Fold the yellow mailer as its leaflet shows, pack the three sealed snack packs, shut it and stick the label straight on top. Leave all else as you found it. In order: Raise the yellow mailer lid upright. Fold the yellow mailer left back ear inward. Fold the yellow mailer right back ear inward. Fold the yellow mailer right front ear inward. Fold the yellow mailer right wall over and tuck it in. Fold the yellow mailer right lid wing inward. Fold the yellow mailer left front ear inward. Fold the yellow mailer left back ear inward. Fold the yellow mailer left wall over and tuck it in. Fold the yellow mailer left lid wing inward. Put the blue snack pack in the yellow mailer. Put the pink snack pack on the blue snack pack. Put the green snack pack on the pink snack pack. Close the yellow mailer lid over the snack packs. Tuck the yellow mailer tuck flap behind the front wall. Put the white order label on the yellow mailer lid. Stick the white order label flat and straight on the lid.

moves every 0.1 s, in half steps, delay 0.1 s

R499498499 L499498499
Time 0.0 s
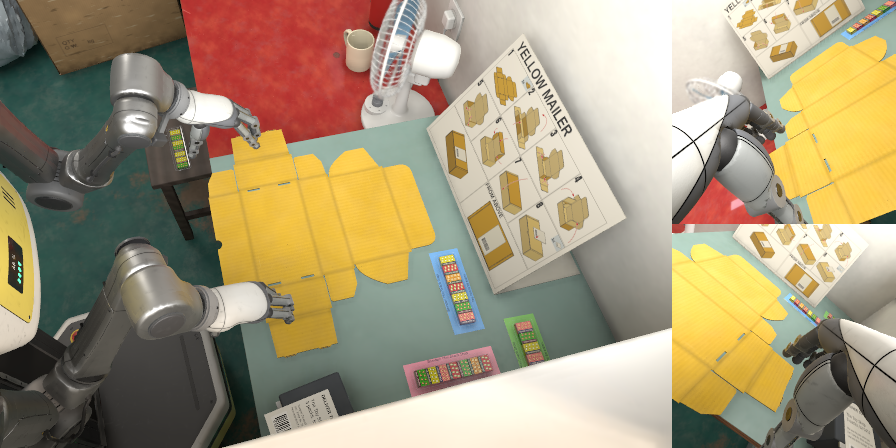C563 R475730324500600500594500533104t509490633i525612635m507613635r489613631e396737284 L457725407500600500406500467104t509510633i525388635m506387635r489387631e376738394

Re510502490
Re520506475
hold
hold
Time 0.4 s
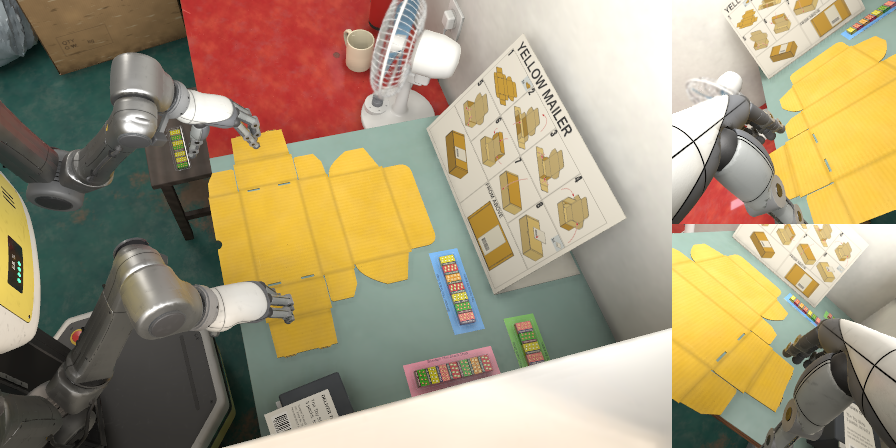C563 R475730324500600500594500533104t509490633i525612635m507613635r489613631e398737281 L457725407500600500406500467104t509510633i525388635m506387635r489387631e376737394

hold
hold
Re505502494 B498503499
B493513498
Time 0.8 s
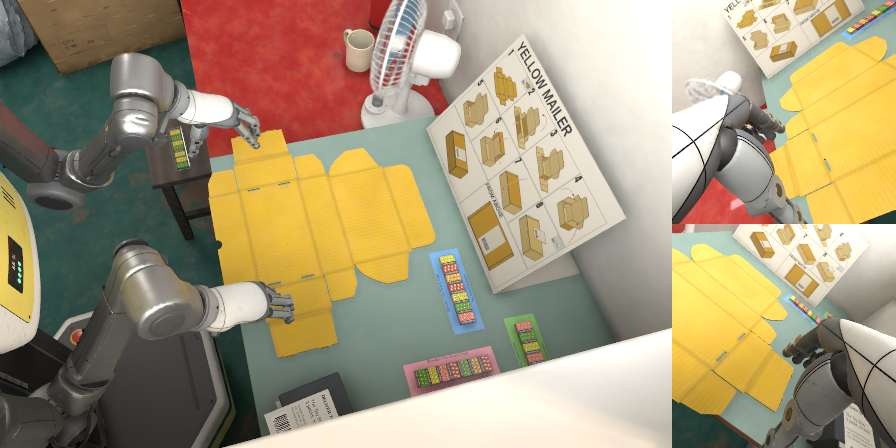C563 R475730324500600500594500533104t509490633i525612635m507613635r489613631e399737280 L457725407500600500406500467104t509510633i525388635m506387635r489387631e376738394

B485526495
B479538493
B474546492
B473549492
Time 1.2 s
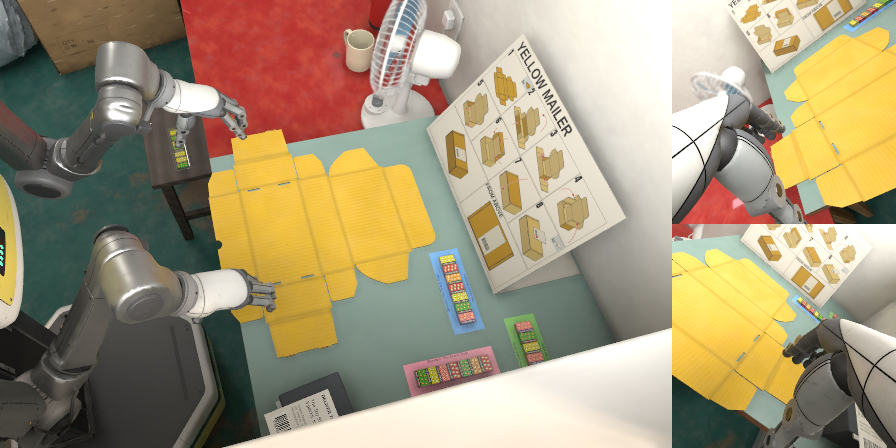C563 R464730331500600500595500531104t509490633i525612635m507613635r489613631e390738287 L448725414500600500405500469104t509510633i525388635m506387635r489387631e368738401

B474547492
B478539493
B484528494
B492515497
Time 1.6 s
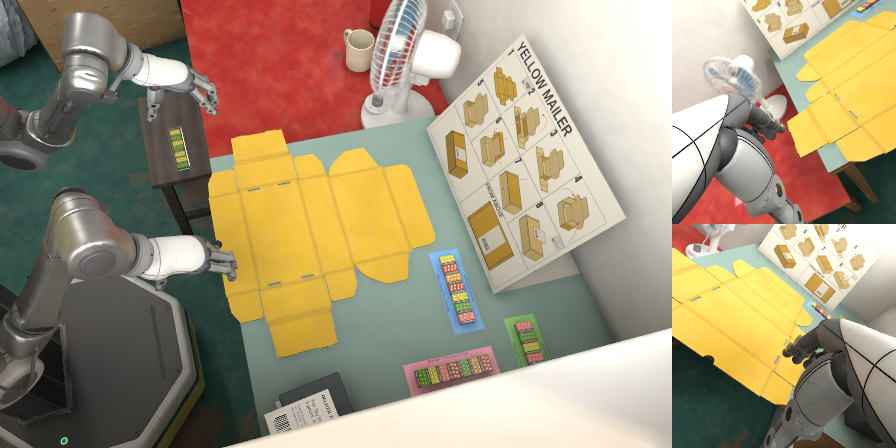C563 R448730344500600499596500529104t509490633i525612635m507613635r489613631e373738302 L434725428500600499404500471104t509510633i525388635m506387635r489387631e354738417

hold
hold
hold
R496498502
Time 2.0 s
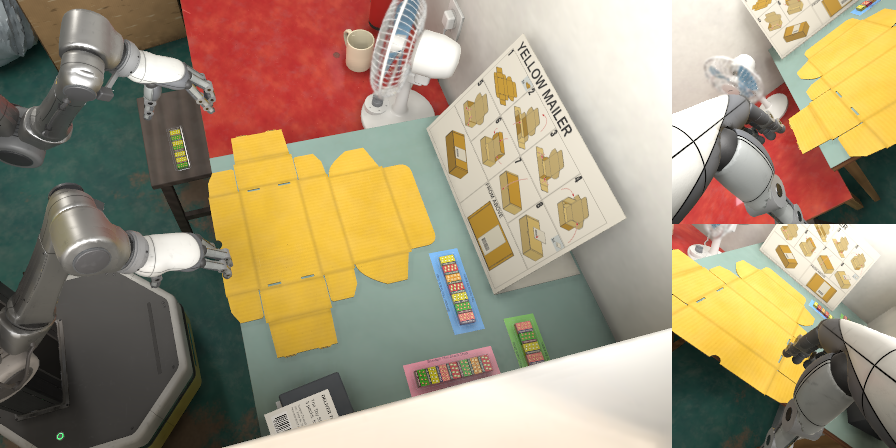C563 R447730345500600500596500529104t509490633i525612635m507613635r489613631e370738304 L433725428500600500404500471104t509510633i525388635m506387635r489387631e351738419

hold
hold
hold
hold
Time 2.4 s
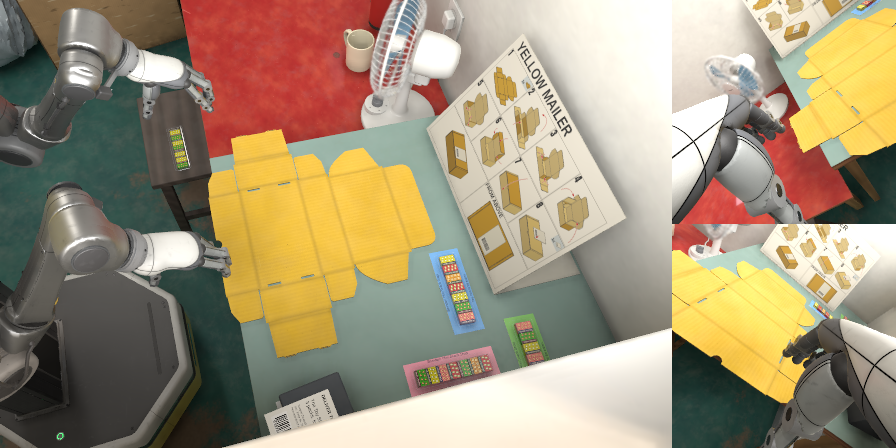C563 R446730345500600500596500529104t509490633i525612635m507613635r489613631e369738304 L433725429500600500404500471104t509510633i525388635m506387635r489387631e351738419

R499498499
R499488499e500490500 L499488499e500490500
R499474499e500476500 L497474500e500474500
R499460499e501462501 L499458499e501462501
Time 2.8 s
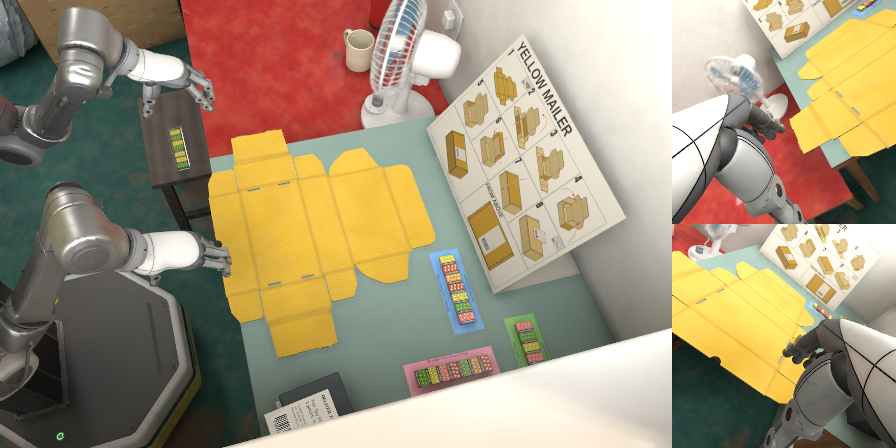C563 R447728345500600500596500529104t509490633i525612635m507613635r489613631e370737305 L433723429500600500404500471104t509510633i525388635m506387635r489387631e351737419

R499450499e506458505 L497448497e509456503
R499446499e507458507 L499446499e510456501
R499450499e506458503 L499452499e506458500
R499456499e503458500 L499456499e503458500
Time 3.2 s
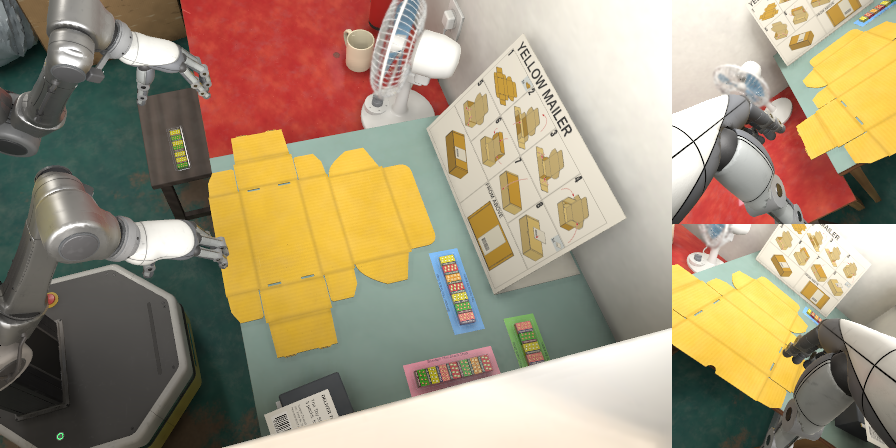C563 R447718345500600500596500529104t509490633i525612635m507613635r489613631e371728306 L433713429500600500404500471104t509510633i525388635m506387635r489387631e352728420

R497458500e500458500 L499458499e501458501
R497460500e500458500 L499458499e500458500
R499460499e499458499 L499458499e500458500
R500466497e493458493 L499466499e490460499
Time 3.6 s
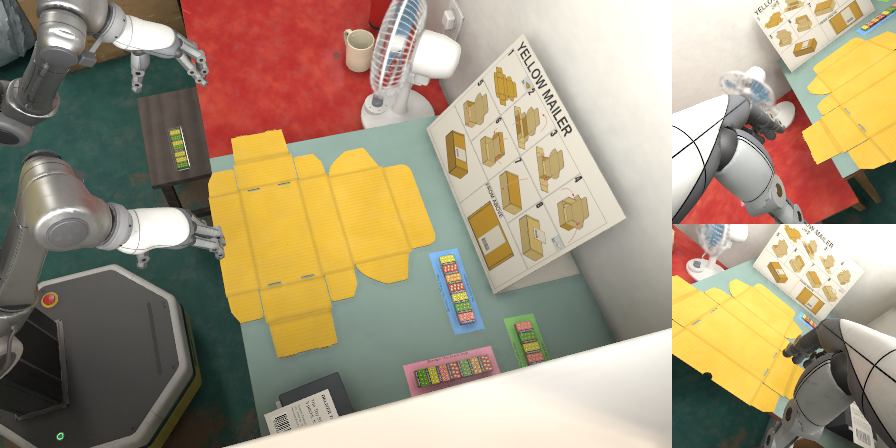C563 R446709345500600500596500529104t509490633i525612635m507613635r489613631e371719306 L433704429500600500404500471104t509510633i525388635m506387635r489387631e353719420

R499480499e491470492 L499480499e487470499
hold
hold
hold
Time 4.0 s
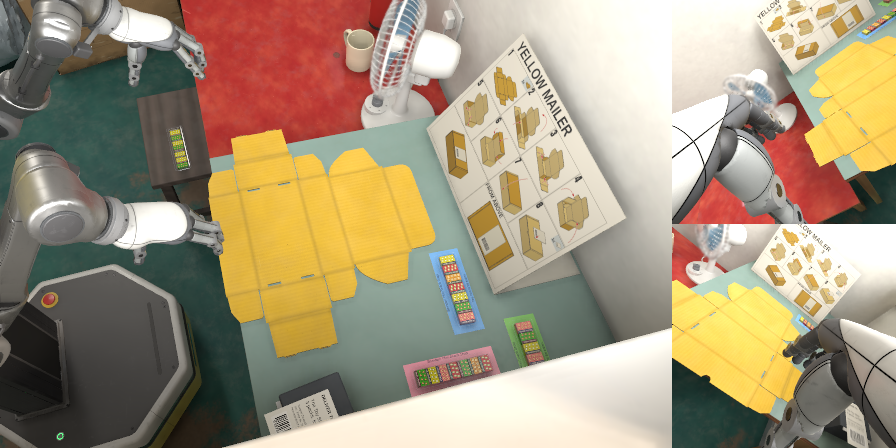C563 R446706345500600500596500529104t509490633i525612635m507613635r489613631e369713304 L433700429500600500404500471104t509510633i525388635m506387635r489387631e351713419

hold
hold
R497498497 L503500497
L520506494
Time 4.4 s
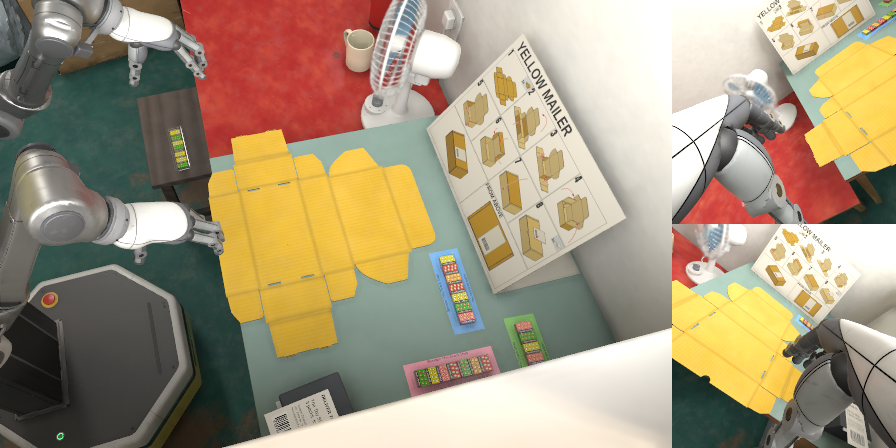C563 R447705345500600500596500529104t509490633i525612635m507613635r489613631e369713304 L433700429500600500404500471104t509510633i525388635m506387635r489387631e351713420

L548516487500502500500e526496510
L580528479499504499500e540492521
L607538473499506499500e553490525
L622548468500506497500e563486526
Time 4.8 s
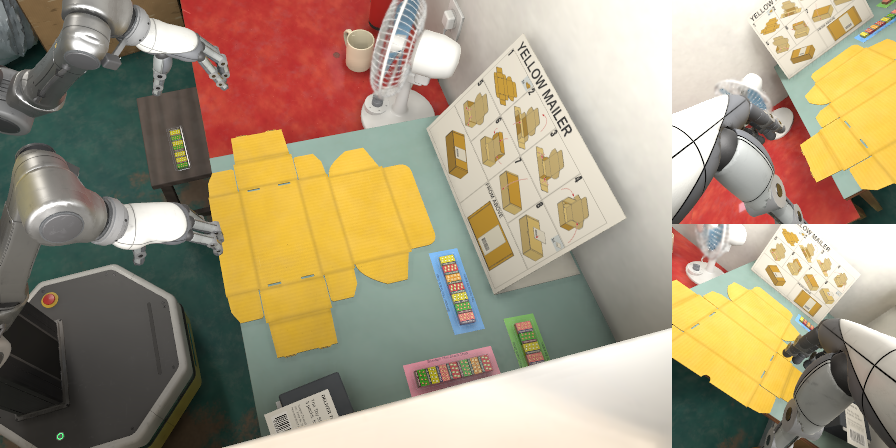C563 R446705345500600500596500529104t509490633i525612635m507613635r489613631e369713304 L446705426500600499404499473104t509510633i525388635m506387635r489387631e356712422

L626556467500504497500e568480527
L622560471e569476526
L612560479500502497500e567474524
L597554486500500497500e560476523
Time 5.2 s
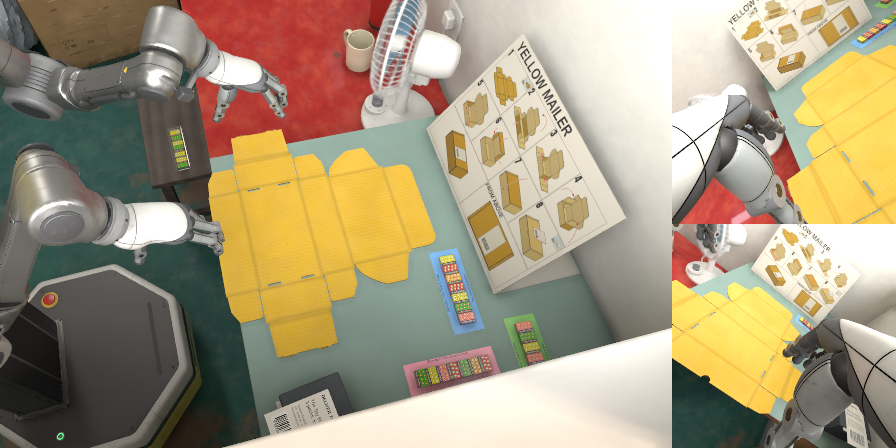C563 R447705345500600500596500529104t509490633i525612635m507613635r489613631e369713304 L473718420499600499403499476104t509510633i525388635m506387635r489387631e371708427

L579546494e550478519
L558534499500498497500e536482514
L533520500e520488508
L511506500
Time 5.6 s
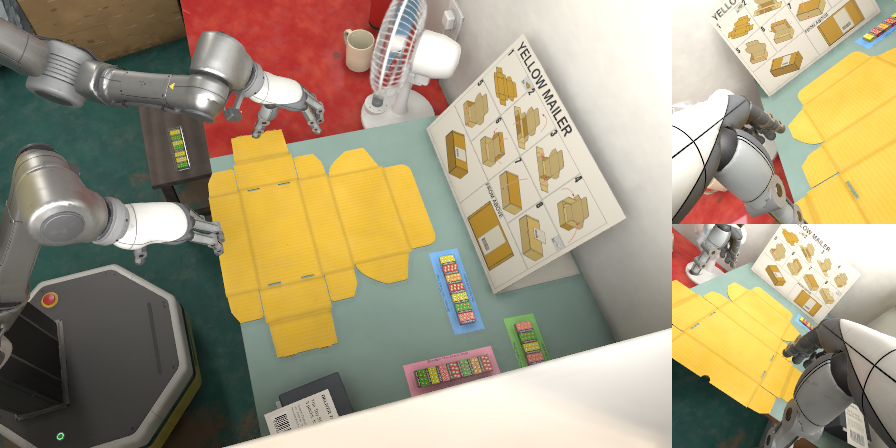C563 R447705345500600500596500529104t509490633i525612635m507613635r489613631e369713304 L488727419498600500403498475104t509510633i525388635m506387635r489387631e382703431

hold
hold
L499498499501500499500
R501500499t500501500i500499500m500499500r500499500 Lt500499500i500501500m500501500r500501500
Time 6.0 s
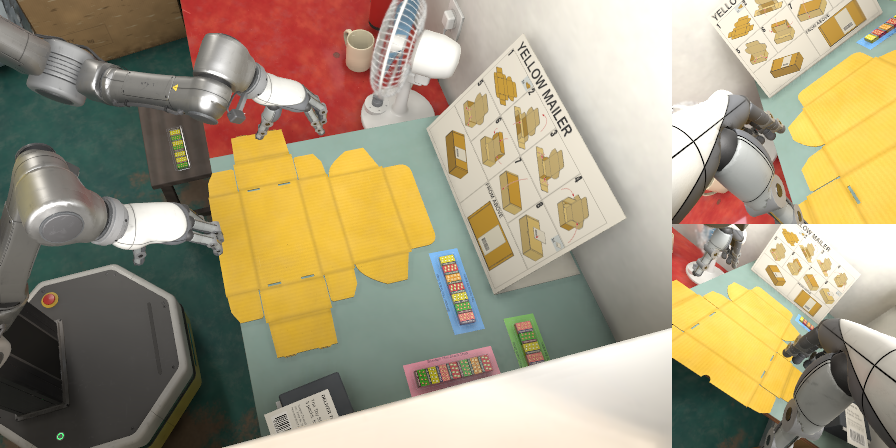C563 R446705345500600500596500529104t509490633i525612635m507613635r489613631e369713304 L489728419499600500403499475104t509510633i525388635m506387635r489387631e383703432

R527512500499500501500t501504501i500496501m500495500r500496500e540504477 L506506500501500501500t501496501i500504501m500505500r500505500e512492514
R558526502496500502500t501507501i500493501m500492500r500492500e571506468 L514514502503500506500t501493501i500507501m500508500r500508500e525480526
R578534504494502503500t502509500i500491500m500490500r500490500e589502457 L520520505506498508500t502490500i500510500m500510500r500510500e532478521
R581536504496502502500t502511500i500489500m500489500r500489500e601496438 L521522506506498508500t502489500i500511500m500511500r500510500e530484506
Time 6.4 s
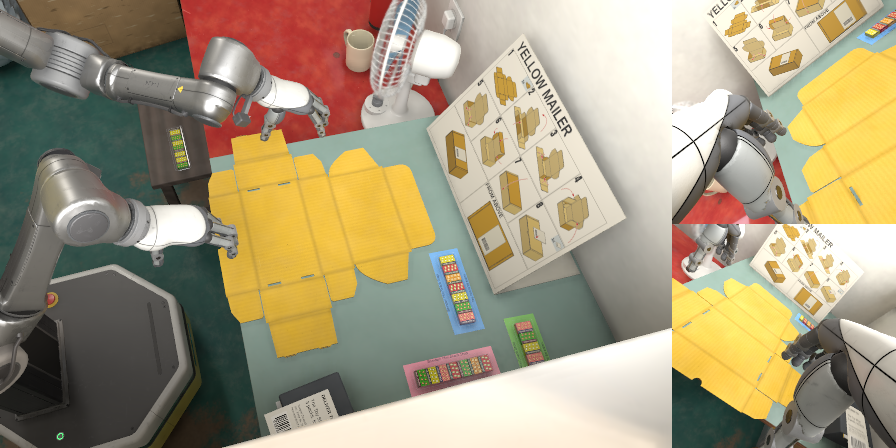C563 R455709346498600497596502529095t510495634i525606636m506607635r489607631e377714301 L491730420497600502403497475095t510505634i525394636m506393635r489393631e385701434

R579536503496502502500t502510500i500491499m500489500r500489500e608488425 L519520504506500508500t502490500i500509499m500511500r500511500
R578536501496502502500t502510500i500491500m500489500r500489500e608480428 L517518502506500508500t501491500i500509500m500511500r500511500
R578536501496502502500t502510500i500490500m500489500r500489500e590478453 L516520504506500508500t502490500i500510500m500511500r500511500
R579536503496502502500t502511500i500489500m500489500r500489500e567482486 L517522505505500507500t502489500i500511500m500511500r500511500e530482503
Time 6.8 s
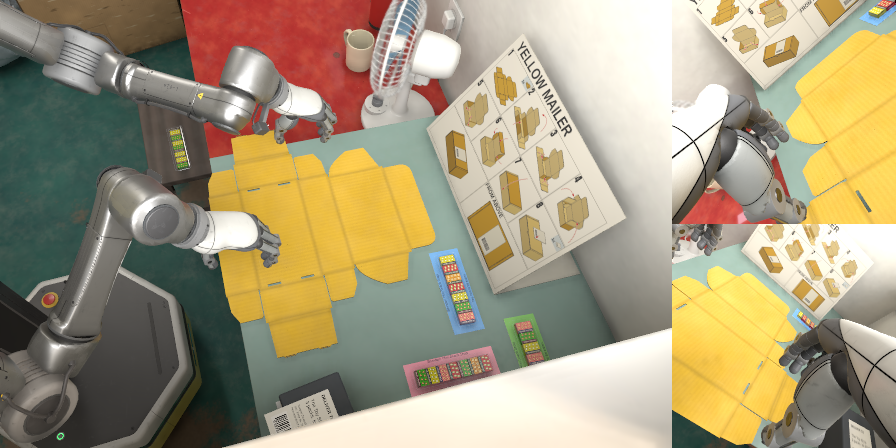C563 R474719346496600493596506527066t512510634i525592636m506591635r489592631e403710285 L496736421489599507404491474066t512491634i525408636m506409635r489408631e393697434

R581534504496502502500t502510500i500489500m500489500r500489500 L514522505505500507500t502490500i500511500m500511500r500511500e530476514
R579534505496500502500t502510500i500489500m500489500r500489500 L513522507505500507500t501491500i500505500m500505500r500505500e530478509
R578536504496500502500t501509500i500495500m500495500r500495500 L512524505504500504500t500498500i500505500m500505500r500505500e523486496
R578536504496502502500t500502500i500495500m500495500r500495500 L509524503t500498500i500503500m500502500
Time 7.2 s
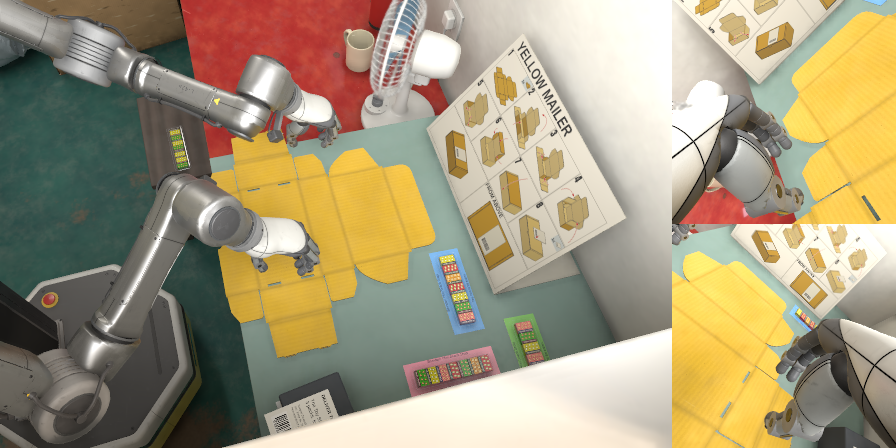C563 R490726347493599489596509526043t514520634i525580636m506579635r489580631e412708287 L499740423484598510404487473046t514480634i525417636m506418635r489417631e397694436

R578536504497502500500t500502500i500496500 L507520501500500500500i500502500m500501500r500502500
R578536504497502500500i500498500m500499500 L504520501t501490498i500506499m500503499
R578538504494502500500t501510498i500494499m500497499 L504518501t500499500i500501500m500501500
R577540506494500500500t500501500i500499500m500499500 L503516503m501500500
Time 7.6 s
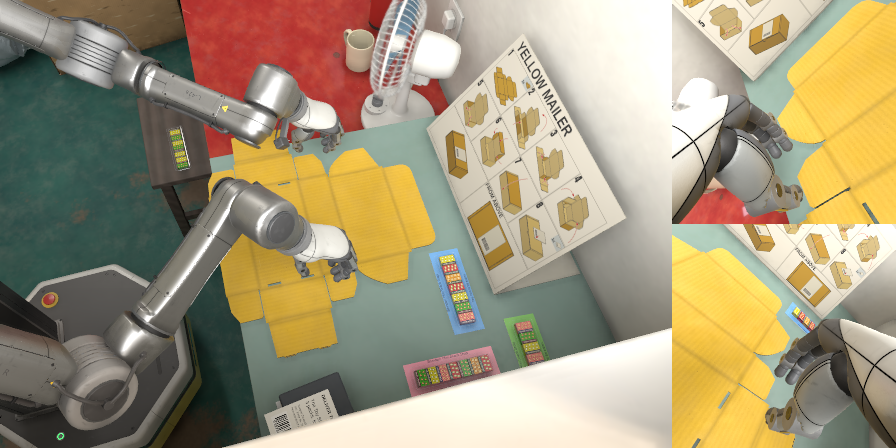C563 R507734348491599486596512524037t514523634i525576636m506577635r489576631e423703291 L501746423484598510405487473038t514476633i525422635m506421635r489420631e399693434

R565548506497500500500t500502500i500498500m500499500 L501512501t499503501m500499500
R551556504499500499500t499497501i500502500 L500510500m500499500
R533552503499500499500 L500510500
R516544504i500501500 L500508500
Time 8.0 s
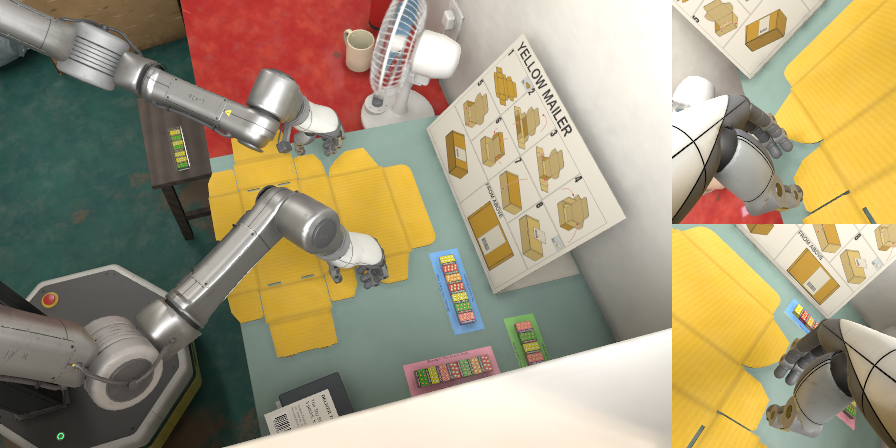C563 R521745349489598483596515523033t515526634i525575635m506575635r489576631e432698296 L502749423484598510405487473041t514478634i525421635m507420635r489420631e400693433

R504526504 L499504499
hold
L497498500
hold
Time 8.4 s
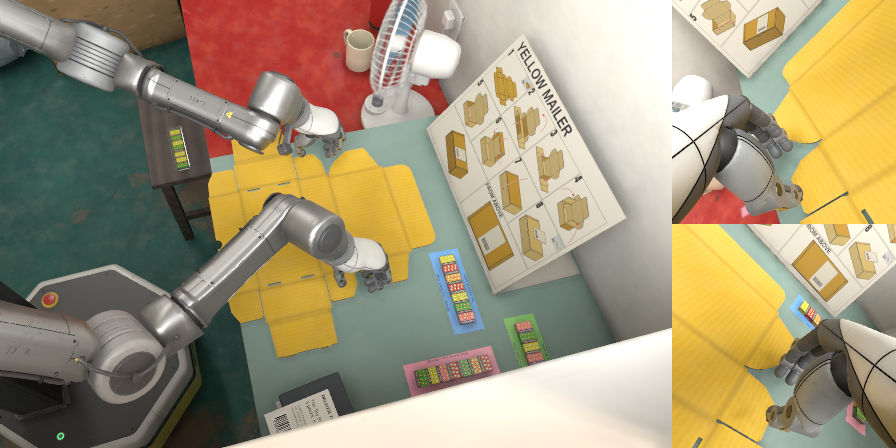C563 R522750349490598483596514523034t514525634i525576635m506575635r489576631e433697298 L502750423484598510404487473041t514478634i525421635m507420635r489420631e400693433

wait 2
L497498500
R497496500
L496496502
L497496500
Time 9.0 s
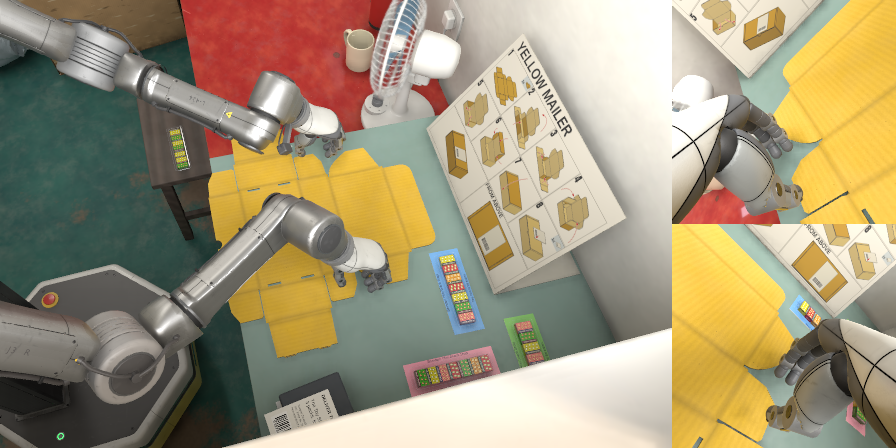C563 R522750349490598483596514523034t514525634i525576635m506575635r489576631e433697298 L502750423484598510404487473041t514478634i525421635m507420635r489420631e400693433

R497498500
hold
R497504500 L497504500
R494520500 L494520500
R494530500 L494530500
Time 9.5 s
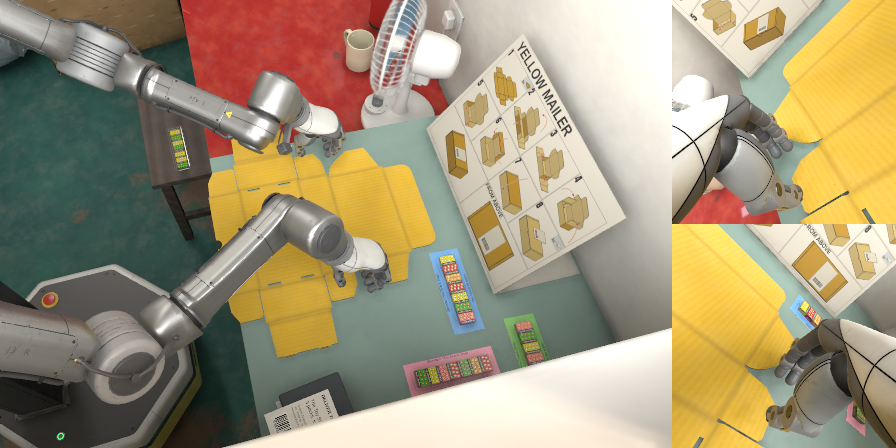C563 R522750349490598483596514523034t514525634i525576635m506575635r489576631e433698298 L502750423484598510404487473041t514478634i525421635m507420635r489420631e400693433

R496528499 L497528500
R497518500 L499518499
R497508500 L497508500
hold
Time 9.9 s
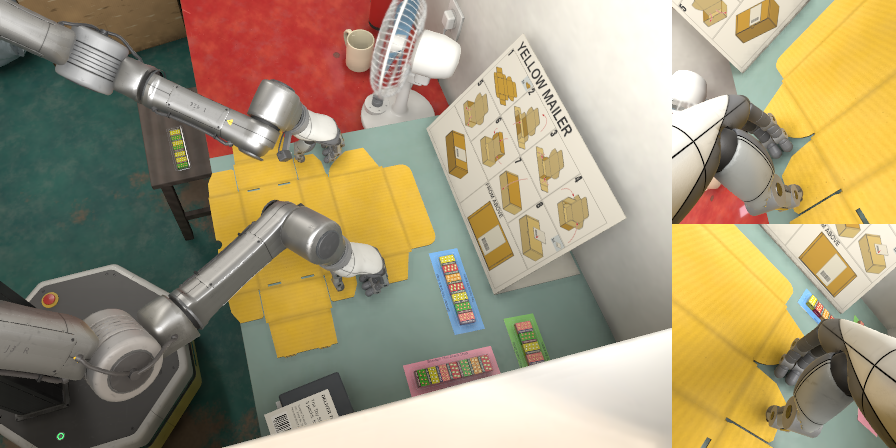C563 R521756350490598483596514523034t514525634i525575635m506575635r489576631e432698299 L502756423484598510404487473041t514478634i524422635m507420635r489420631e399694431

Li501499500
Ri501501501 Li501499500
L497502500i501498500
R496500499i501502501 L497500500i501498501
R493498499 L496498499
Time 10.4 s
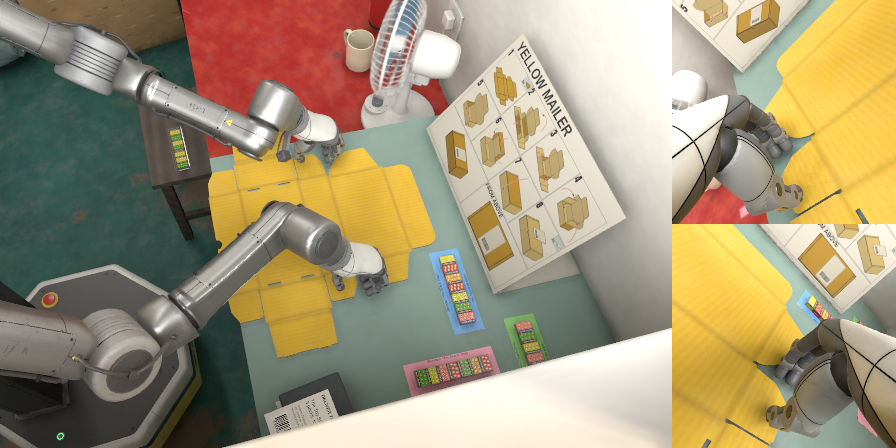C563 R522756350491598483596513523033t514525634i525574635m506575635r489576631e432698299 L501756423484598510404488473041t514478634i525421635m507420635r489420631e399694431

R489498498i501503500 L491498497i501498501
R480500495 L477498495
R459500489e477514478 L457500490
R439500484i500499500e462522470 L439500487
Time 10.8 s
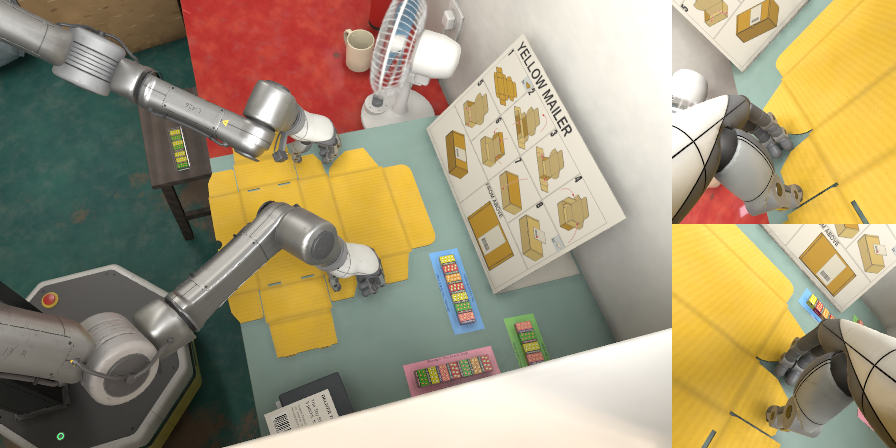C563 R519756349490598483596513523035t514525634i526578636m506575635r489576631e430699298 L499755423484598510404487473042t514478634i526419636m507420635r489420631e397695432

R431500483e454524471 L431500483
R436500484i499498500e457522476 L434500486i499501500
R446500488i499498500e464516480 L446500488i499502499
R459500492 L459500492
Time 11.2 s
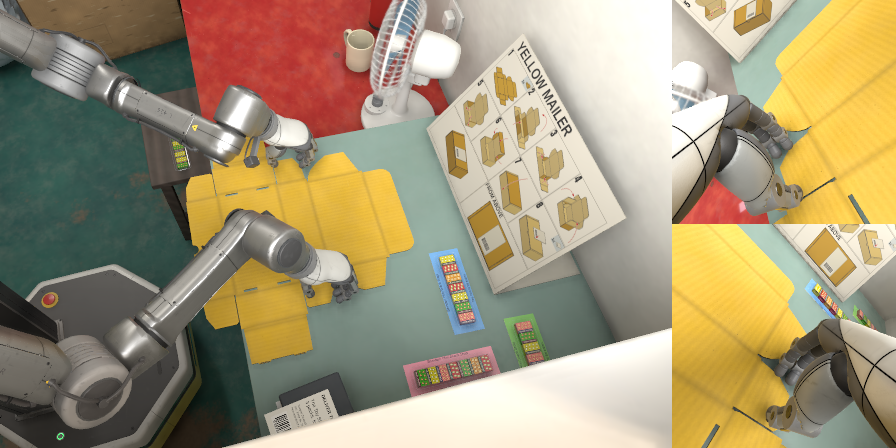C563 R505756345491598483596513523035t514525634i525577636m506575635r489576631e420704291 L486755419485598510404488473042t514478634i525419636m507420635r489420631e386701434

R476500494i500498500 L474500495
R486500495 L484500496
R488500495 L489500498
R482490499501500499500 L496492499
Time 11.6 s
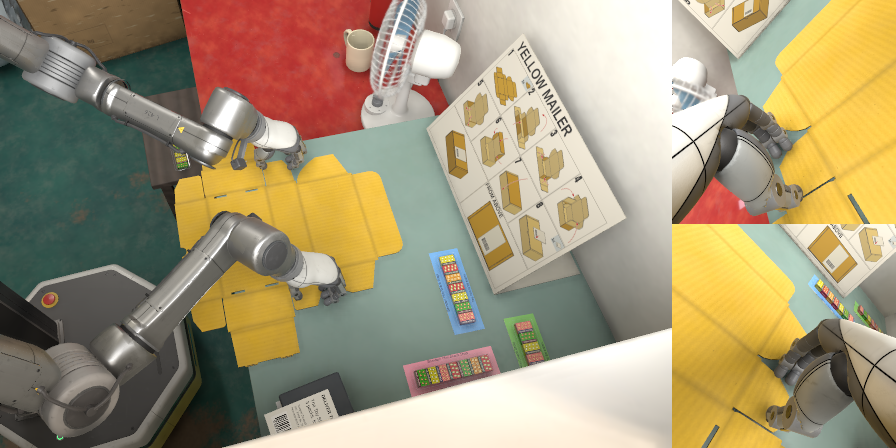C563 R501756344490598483596514523034t514525634i525575636m506575635r489576631e416706289 L481755418484598510404487473041t514478634i525420635m507420635r489420631e381703434

R465460506505498494500 L510472501e520490508
R441444514509494487500 L527460503499498501500e540480507
R411464516511492483500i500501500 L543466504496496507500
R390488518513490480500 L554478501492494512500e573464492
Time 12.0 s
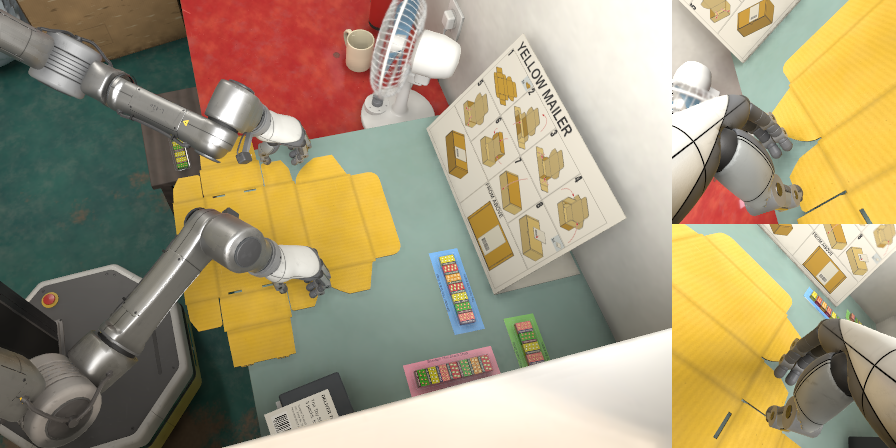C563 R492748346497599488596506526034t514525634i525575636m506575635r489576631e409709285 L484750419483598509405486473041t514478634i525420635m507420635r489420631e384701435

R383498517516490480500 L558486499491492513500e582454500
R383500517516490480500 L559490501490492510500e579450494
R383500520516490480500 L561490502492492509500e574452482
R386504520516490480500 L559492501490492510500
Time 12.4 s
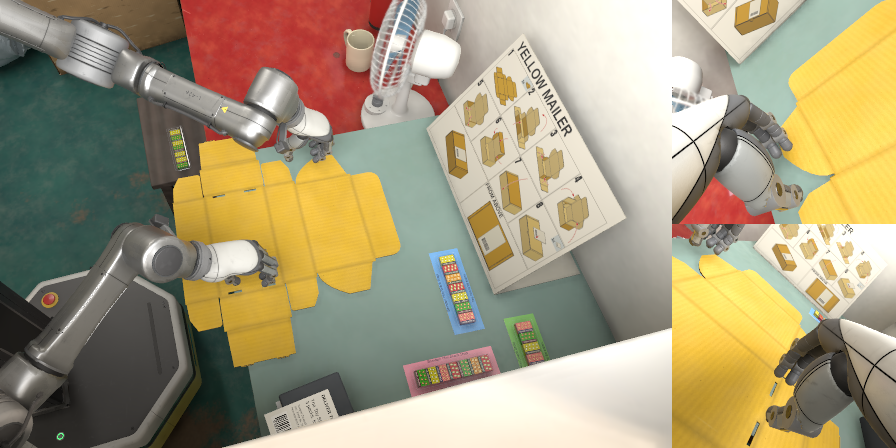C563 R468747350513599499594488533034t514525634i525576636m506575635r489576631e384712277 L497748419473596501408475469041t514478634i525420635m507420635r489420631e400692435

R397510517515490481500 L558496502490492510500
R420514513512492484500e417484478 L555500502492494509500
R455518507 L547508502496496504500
R485516502 L537514504
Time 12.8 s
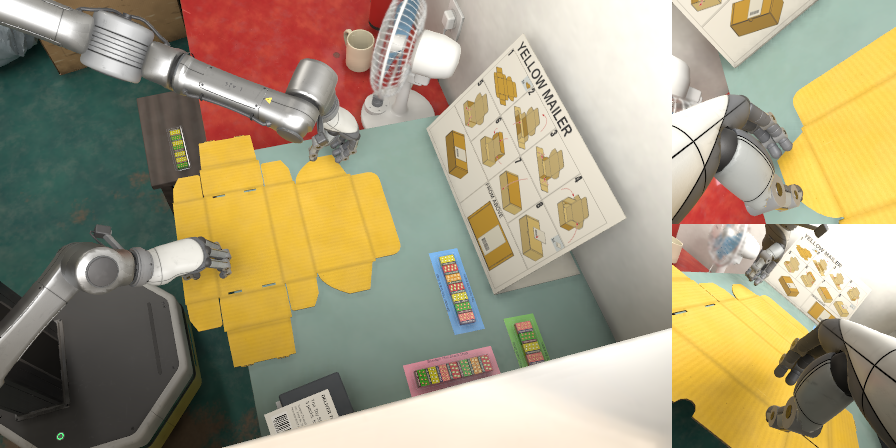C563 R449750354526596510589472536034t514525634i525576636m506575635r489576631e360710271 L510748419465593493413465466041t514478634i525420635m507420635r489420631e419678425

L524516506
R499502501 L513512504
L503504503
hold
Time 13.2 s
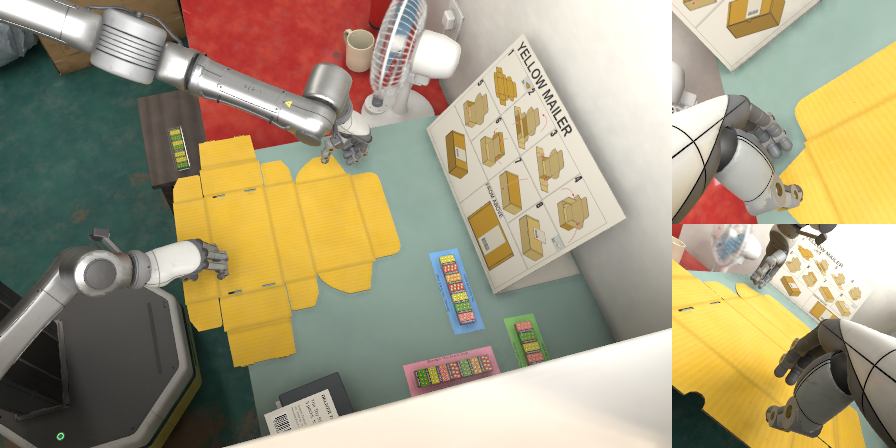C563 R449751354525596510589473536034t514525634i525576636m506575635r489576631e359710271 L514751420465594493413465466041t514478634i525420635m507420635r489420631e423673421

hold
hold
R497514503 L497500500
R496528504500502500500 L499504499
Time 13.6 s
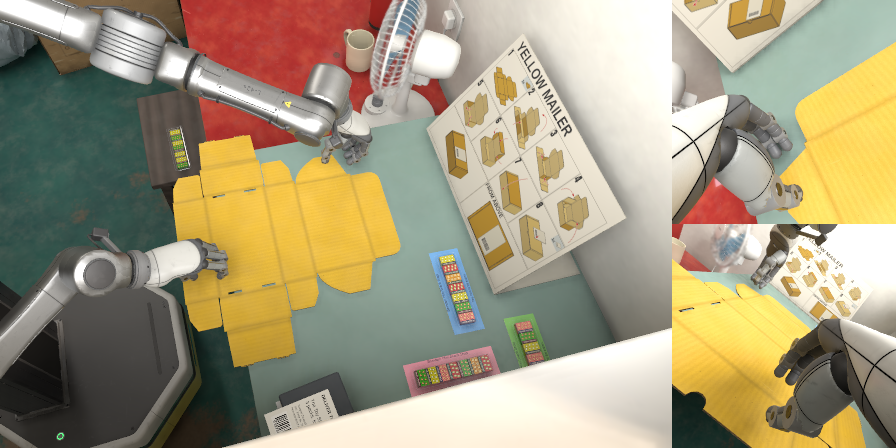C563 R449751354525596510589473536034t514525634i525576636m506575635r489576631e359710271 L514751420466594493413466466041t514478634i525420635m507420635r489420631e423673421

R496526502 L499506499
R497516500 L497506497500502500500
R497512500t500501500 L497504497
R499512501 L496504499
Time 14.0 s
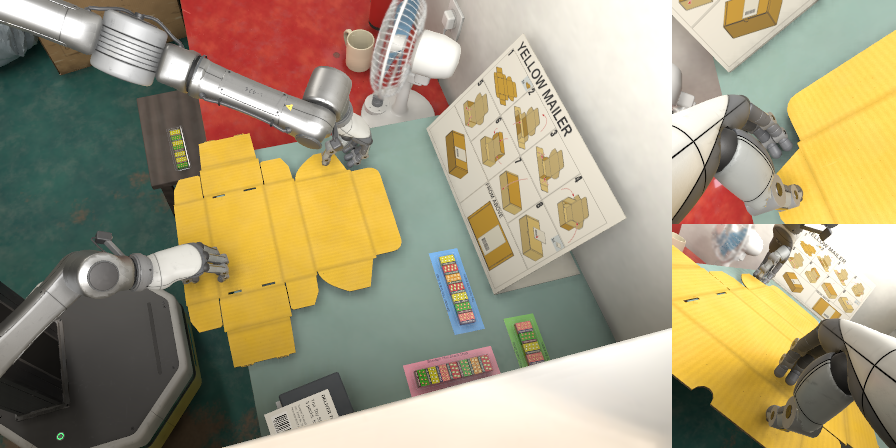C563 R449756354525596510589473536034t514525634i525576636m506575635r489576631e358710273 L515753419466594493412466467041t514478634i525420635m507420635r489420631e424673419

L489502498
L481500496
R497500500 L479498497
R497498500 L479498497
